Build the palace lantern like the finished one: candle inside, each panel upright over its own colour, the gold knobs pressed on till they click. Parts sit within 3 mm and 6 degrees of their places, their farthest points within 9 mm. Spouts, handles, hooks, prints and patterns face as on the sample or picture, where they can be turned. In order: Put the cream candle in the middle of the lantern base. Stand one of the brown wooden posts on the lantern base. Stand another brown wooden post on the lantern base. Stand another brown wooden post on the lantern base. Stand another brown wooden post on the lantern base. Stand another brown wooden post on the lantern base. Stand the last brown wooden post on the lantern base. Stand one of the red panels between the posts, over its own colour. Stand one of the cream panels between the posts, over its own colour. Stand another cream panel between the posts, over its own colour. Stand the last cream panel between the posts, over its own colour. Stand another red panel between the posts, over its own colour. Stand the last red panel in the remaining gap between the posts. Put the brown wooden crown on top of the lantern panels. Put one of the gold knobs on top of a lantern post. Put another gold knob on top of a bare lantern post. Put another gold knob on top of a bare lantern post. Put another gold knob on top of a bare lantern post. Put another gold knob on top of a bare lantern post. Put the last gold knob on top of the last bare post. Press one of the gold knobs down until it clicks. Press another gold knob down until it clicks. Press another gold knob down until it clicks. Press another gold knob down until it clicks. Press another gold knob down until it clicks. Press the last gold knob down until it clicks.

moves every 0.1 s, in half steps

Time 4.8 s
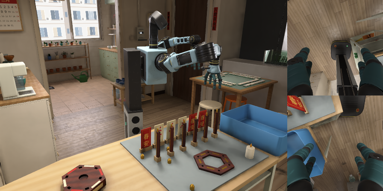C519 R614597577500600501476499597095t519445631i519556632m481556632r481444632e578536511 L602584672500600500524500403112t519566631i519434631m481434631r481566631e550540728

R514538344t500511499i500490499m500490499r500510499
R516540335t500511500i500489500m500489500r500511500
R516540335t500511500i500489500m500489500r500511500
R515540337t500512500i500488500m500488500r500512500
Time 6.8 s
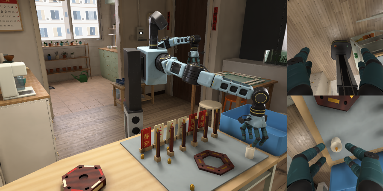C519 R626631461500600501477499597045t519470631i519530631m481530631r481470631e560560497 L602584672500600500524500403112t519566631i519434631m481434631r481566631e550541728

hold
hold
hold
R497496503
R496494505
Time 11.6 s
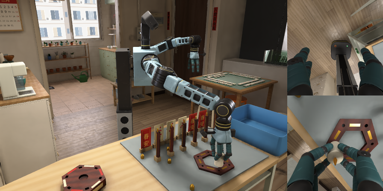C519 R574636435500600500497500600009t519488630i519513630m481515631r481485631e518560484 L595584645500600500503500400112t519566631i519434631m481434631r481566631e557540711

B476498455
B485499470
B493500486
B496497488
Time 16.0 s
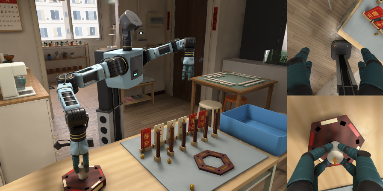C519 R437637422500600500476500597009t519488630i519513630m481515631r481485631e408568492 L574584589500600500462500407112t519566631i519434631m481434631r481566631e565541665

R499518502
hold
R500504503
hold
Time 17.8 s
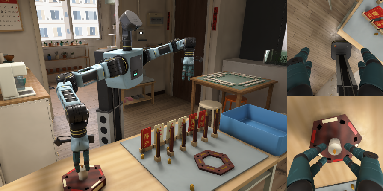C519 R439631423500600500473500596039t519473631i519528631m481528631r481472631e407567492 L574584589500600500463500407112t519566631i519434631m481434631r481566631e565541665

R607424562500442500500t500501500i500498500m500498500r500501500e504488493
R628438571500426500500t500504499i500493498m500493498r500507498e513488485
R637448576501414498500t500500501i500499500m500499500r500501500e523492475
R639452578501408498500t500504500i500493499m500494499r500506499e534488466
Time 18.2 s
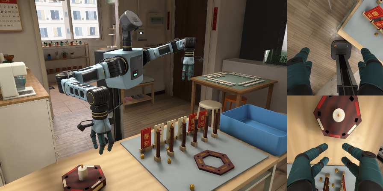C519 R460619434500600499437501578030t519477631i519523630m481522630r481477630e408566491 L574584590500600500463500407112t519566631i519434631m481434631r481566631e565541665

R637454579503404500500t500508498i500489497m500489497r500511497e547488456
R639454581503400500500t500501500i500501501m500501501r500499501e557486451
R639452581501402498500t500498500i500504501
R639452581501404498500
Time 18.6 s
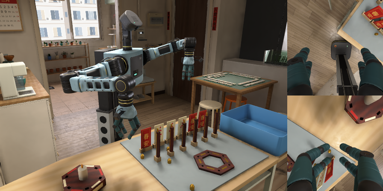C519 R485611447500600500404500529024t519479631i519520630m481520630r481480630e417563483 L574584589500600500463500407112t519566631i519434631m481434631r481566631e565540665

R639456581501410498500
R633462578501420498500
R610486564501438498500
R581508550501458498500
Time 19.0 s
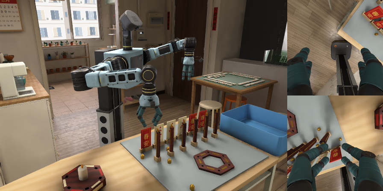C519 R508605460499600500402499480030t519477631i519523631m481523631r481477631e433558474 L575584589500600500463500407112t519566631i519434631m481434631r481566631e565540665

R545516530501476498500
hold
hold
hold
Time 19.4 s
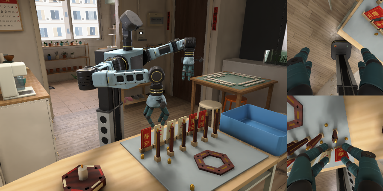C519 R514607463500600500405500470030t519477631i519523631m481523631r481477631e438557472 L574584589500600500462500407112t519566631i519434631m481434631r481566631e565540665

R500498503
R500502503
R500524503
R499548502498502499500
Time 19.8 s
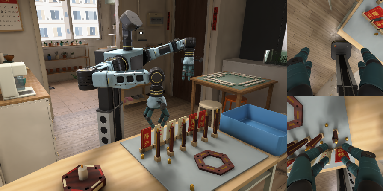C519 R514609463500600501405500470030t519477631i519523631m481523631r481477631e438557472 L574584590500600500463500407112t519566631i519434631m481434631r481566631e565540665

R499558502
R499550502
R499532502
hold
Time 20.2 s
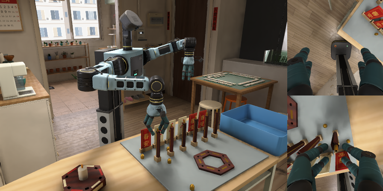C519 R514618463500600500404500471030t519477631i519523631m481523631r481477631e438558472 L574584589500600500463500407112t519566631i519434631m481434631r481566631e565540665

hold
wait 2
R499500504t500511500i500488500m500488500r500512500
hold
Rt500506500i500494500m500494499r500506499
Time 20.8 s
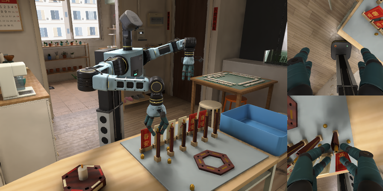C519 R514618463501600500404501471016t519484631i519516631m481516632r481484632e438558473 L574584589500600500463500407112t519566631i519434631m481434631r481566631e565540665

R499500502t500506498i500490497m500489496r500510496
Rt500512495i500481491m500481491r500519491
hold
Rt500508497i500487494m500491496r500509496
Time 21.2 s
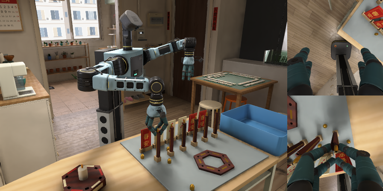C519 R514618463501600500404500471008t519488630i519512630m481506628r481494628e438558472 L574584589500600500463500407112t519566631i519434631m481434631r481566631e565540665

Rt500508497i500486494m500492497r500508497
Rt500509497
R497492503t500509496i500485493m500491496r500509496
R497472503t500510496i500484493m500490495r500510495
R493448499m500489495r500511495
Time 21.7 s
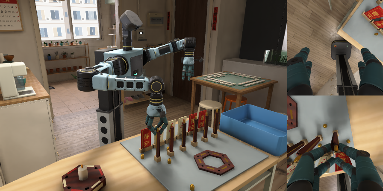C519 R514617463501600500404500471008t519488630i519512630m481506628r481494628e438558473 L574584589500600500463500407112t519566631i519434631m481434631r481566631e565540665

R469436484500496500500i500483492m500489494
R437436466499494502500t500511495i500482492m500488494r500512494
R402452446499490502500t500513494i500479490m500486492r500515492e434516528
R379470432499488502500t500515493i500477488m500483490r500517490e422524536
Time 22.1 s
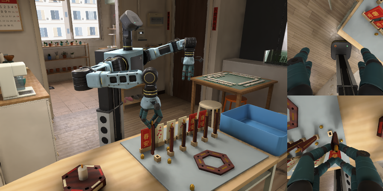C519 R505606458501600499405500468008t519488630i519512630m481505628r481494628e430559475 L575584590500600500463500407112t519566631i519434631m481434631r481566631e565540665

R367482425500484500500t500517492i500474486m500480488r500520488e424528540
R364490422502482501500t500518491i500472483m500478486r500522486
R363492421499482502500
R363492421499482502500
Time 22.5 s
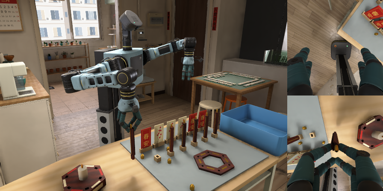C519 R482604443501600500409501459007t519489630i519512630m481505628r481495628e417563483 L574584589500600500463500407112t519566631i519434631m481434631r481566631e565540665

R363492421499480502500e460508532
R363492421499480502500e472502524
R363492421497480503500e479488516
R363492421497480503500e487482510
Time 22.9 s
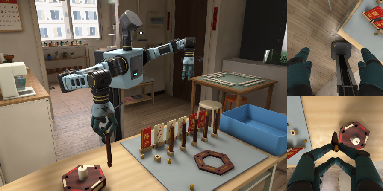C519 R458603429502600501415502448007t519489630i519512630m481505628r481495628e411563488 L574584589500600500463500407112t519566631i519434631m481434631r481566631e565540665

R361492422497480503500e498484499
R364492422497482503500e509488492
R369498426497484503500e520490483
R378506431497486503500
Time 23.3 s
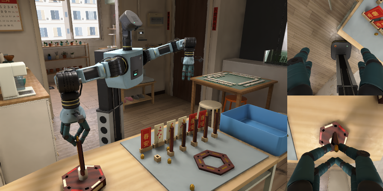C519 R434602415501600501421501439007t519489630i519512630m481505628r481495628e412561487 L574584589500600500463500407112t519566631i519434631m481434631r481566631e565540665

R405522446497490503500
R432532463497494503500
R461528481
R481514492
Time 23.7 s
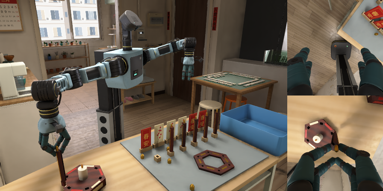C519 R421606407501600501424501435007t519489630i519512630m481505628r481495628e416560483 L574584589500600500463500407112t519566631i519434631m481434631r481566631e565541665

hold
hold
hold
R507502514
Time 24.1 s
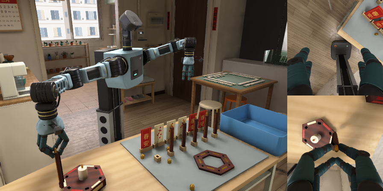C519 R420607407500600500424500435007t519489630i519512630m481505628r481495628e416560483 L574584590500600500463500407112t519566631i519434631m481434631r481566631e565541665

R515506523
R520510530
R520512530498502499500
R515512523
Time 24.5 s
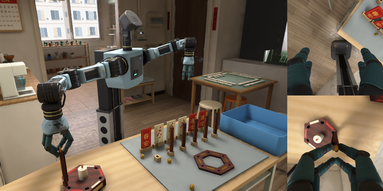C519 R423609410499600499424499435007t519489630i519512630m481505628r481495628e412561486 L574584590500600500463500407112t519566631i519434631m481434631r481566631e565541665

R508512515
R504510508501500498500
R499510504
R497510503
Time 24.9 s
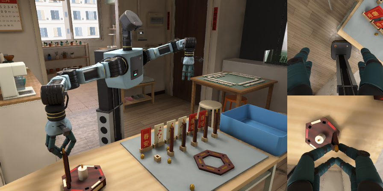C519 R424611412500600500423500436007t519489630i519512630m481505628r481495628e411562488 L574584589500600500463500407112t519566631i519434631m481434631r481566631e565541665

R497512503
R497508503
hold
hold
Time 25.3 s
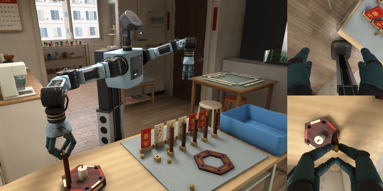C519 R424613412500600500423500436007t519489630i519512630m481505628r481495628e411562488 L574584590500600500463500407112t519566631i519434631m481434631r481566631e565541665

hold
R499506504
R499510507497500500500
R499514507
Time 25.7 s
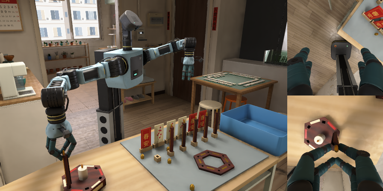C519 R424614413500600499423499436007t519489630i519512630m481505628r481495628e410562488 L574584590500600500463500407112t519566631i519434631m481434631r481566631e565541665

R499514504
R499512502
hold
hold
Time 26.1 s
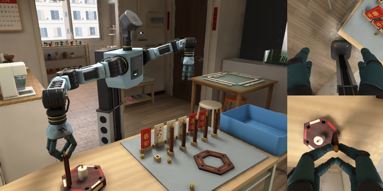C519 R424615413500600498423499436007t519489630i519512630m481505628r481495628e410562489 L574584590500600500462500407112t519566631i519434631m481434631r481566631e565541665

hold
hold
R497508503500500500500
R497514503e500508500
R499518502e500510503
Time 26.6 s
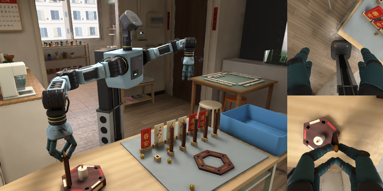C519 R424616413501600498423499436007t519489630i519512630m481505628r481495628e409563489 L574584590500600500463500407112t519566631i519434631m481434631r481566631e565541665

R499518502
R497514500
R497512500
hold
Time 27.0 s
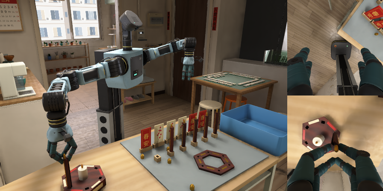C519 R424618413501600498423499436007t519489630i519512630m481505628r481495628e409564489 L574584590500600500462500407112t519566631i519434631m481434631r481566631e565541665

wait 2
R497502503t500509496i500485493m500488494r500511494
R497498503t500499500i500499500m500501500r500501500
Rt500498500i500502500m500502500r500498500
Rt500496500i500504500m500504500r500496500
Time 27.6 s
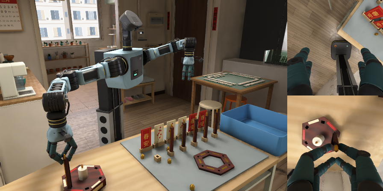C519 R424618413501600498423499436010t519487630i519513630m481507629r481494629e409564489 L574584589500600500463500407112t519566631i519434631m481434631r481566631e565541665

Rt500492500i500508500m500510501r500489501
Rt500490501i500509501m500512502r500488502
Rt500494501i500506501m500511502r500489502
R500492503t500497501i500504501m500508502r500492502
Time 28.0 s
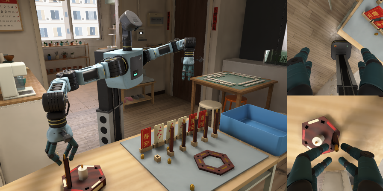C519 R424618413500600498423499436027t519478630i519521631m481517630r481483630e409564489 L574584589500600500463500407112t519566631i519434631m481434631r481566631e565541665

R499466502i500502500m500505501r500494501
R505434504m500504500
R532408521e498488499
R567404541500498500500e495494506
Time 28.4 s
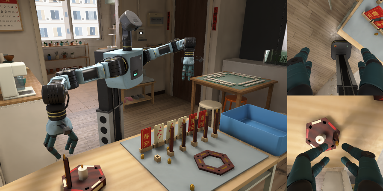C519 R426609413500600498423499436029t519477631i519523631m481522631r481478631e409562489 L574584589500600500463500407112t519566631i519434631m481434631r481566631e565541665

R605428562e491488508
R628460574502496501500e495482503
R642486583503494500500e503488497
R648498585e513500488
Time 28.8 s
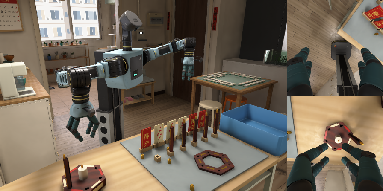C519 R447600425499600497425498434030t519477631i519523631m481523631r481477631e408560490 L574584590500600500463500407112t519566631i519434631m481434631r481566631e565541665

R649500587503494497500
R650502590504494498500
R648502588504494498500
R650502590503494500500
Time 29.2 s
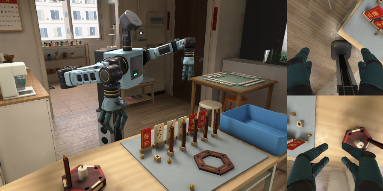C519 R473600439499600498427499432030t519477631i519523631m481523631r481477631e413559486 L574584589500600500463500407112t519566631i519434631m481434631r481566631e565541665

R649502587501494498500
R651502588501494498500
R649502587503494497500
R648502588503494497500
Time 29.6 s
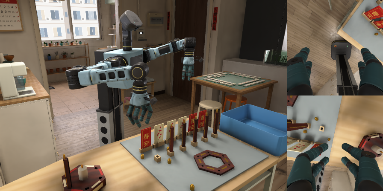C519 R499601454499600499429498429030t519477631i519523631m481523631r481477631e427557476 L574584589500600500463500407112t519566631i519434631m481434631r481566631e565540665

R648504588503494497500
R642508586501494498500
R617524570e608496481 Le500500500
R584536553
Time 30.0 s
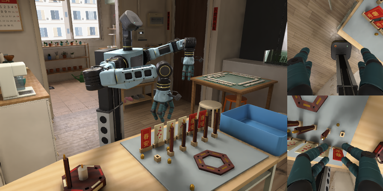C519 R524603467499600500432499427030t519477631i519523631m481523631r481477631e448557470 L575584589500600500463500407112t519566631i519434631m481434631r481566631e565540665

R545530530
R518516515
hold
hold
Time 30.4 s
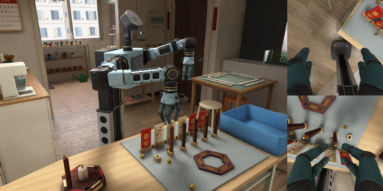C519 R530607471500600500432499427030t519477631i519523631m481523631r481477631e453557470 L574584590500600500462500407112t519566631i519434631m481434631r481566631e565540665

hold
R500524503
R500550503
R499560502
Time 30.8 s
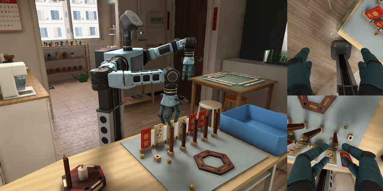C519 R530611471500600500432500427030t519477631i519523631m481523631r481477631e453558470 L574584590500600500463500407112t519566631i519434631m481434631r481566631e565540665

R499552502501500498500
R499532502
hold
hold
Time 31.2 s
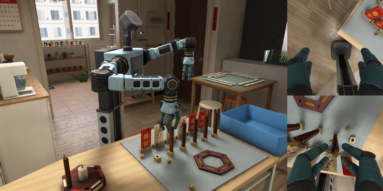C519 R530618471500600501432500427030t519477631i519523631m481523631r481477631e453559470 L574584589500600500463500407112t519566631i519434631m481434631r481566631e565540665

hold
R497500503t500506500i500495500m500495500r500506500
Rt500512500i500488500m500489500r500512500
hold
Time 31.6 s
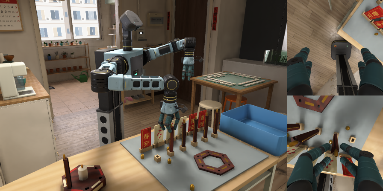C519 R530618471500600501432501427016t519485631i519517631m481518631r481483631e453559470 L574584590500600500463500407112t519566631i519434631m481434631r481566631e565540665

R499500502t500502499i500496499m500497499r500504499
Rt500508496i500487494m500487495r500514494
Rt500516492i500476488m500478489r500523488
Rt500520490i500471484m500472485r500528484
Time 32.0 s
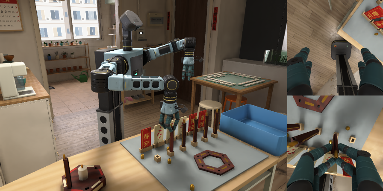C519 R530618471500600501432501427008t519488630i519512630m481507627r481495627e453559470 L574584589500600500463500407112t519566631i519434631m481434631r481566631e565540665

Rm500479488r500520488
hold
R500492503
R499470502
R494446498500506500500
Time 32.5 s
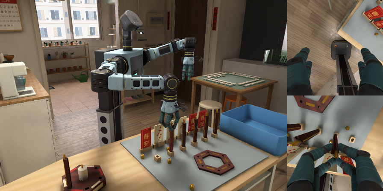C519 R530616471500600500432501427007t519489629i519512630m481506627r481496627e453559470 L574584589500600500463500407112t519566631i519434631m481434631r481566631e565540665

R470436480500532500500
R445440459500564500500
R427460441500592500500
R419480432500608500500
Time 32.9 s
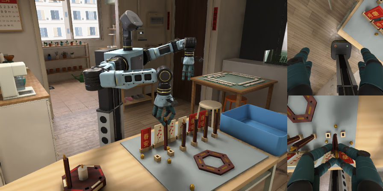C519 R521607463501600500409501459007t519489629i519512630m481506627r481496627e446557471 L574584590500600500463500407112t519566631i519434631m481434631r481566631e565540665

R421492433500616503500
R424498438500618503500
R428500442500618503500
R430500443500618500500
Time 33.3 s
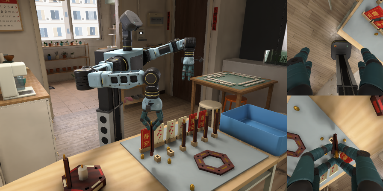C519 R508606451500600501405500530007t519489629i519512630m481506627r481496627e435557473 L574584589500600500463500407112t519566631i519434631m481434631r481566631e565540665

R431498445500618500500
R433498446499618502500
R436498449500618503500e474506512 Le501502498
R438500450499618502500
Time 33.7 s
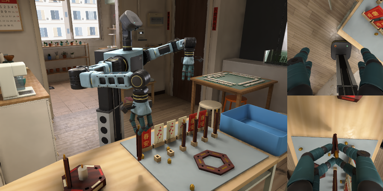C519 R496606441500600501449500586007t519489629i519512630m481506627r481496627e428557476 L574584589500600500462500407112t519566631i519434631m481434631r481566631e565540665

R438500450500618500500
R438500450500618500500
R438498450500618500500
R438498450500618503500
